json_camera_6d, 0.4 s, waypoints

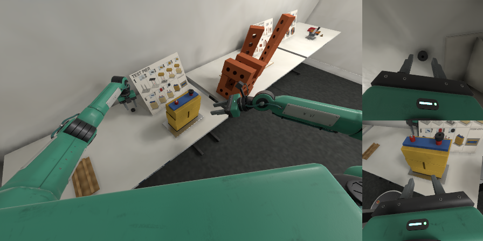R 172 -59 619, -75 10 66, 38 -75 55, 47. L -361 -100 878, 0 60 80, 87 -39 30, 50. Base. Camera 690, 0 -60 -80
{"right": {"position": [0.172, -0.059, 0.619], "rotation": [-0.543, -0.659, -0.521, 0.381, -0.746, 0.546], "gripper": 0.047}, "left": {"position": [-0.361, -0.100, 0.878], "rotation": [-0.495, -0.698, 0.517, 0.869, -0.394, 0.299], "gripper": 0.050}, "base": [0.000, 0.000, 0.000]}

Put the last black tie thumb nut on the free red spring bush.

{"right": {"position": [0.172, -0.059, 0.619], "rotation": [-0.543, -0.659, -0.521, 0.381, -0.746, 0.546], "gripper": 0.047}, "left": {"position": [-0.359, -0.082, 0.900], "rotation": [-0.487, -0.706, 0.514, 0.873, -0.390, 0.292], "gripper": 0.050}, "base": [0.000, 0.000, 0.000]}
